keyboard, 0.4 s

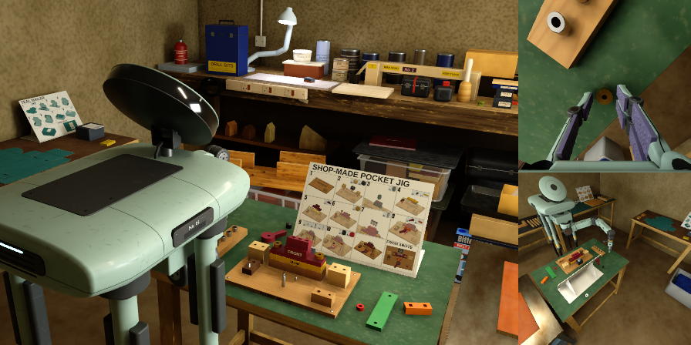R -136 819 1627, 0 100 1, -98 0 -18, 39. Base. Camera 1691, 1 36 93, 100 -2 0

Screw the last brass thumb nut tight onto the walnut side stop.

> f7
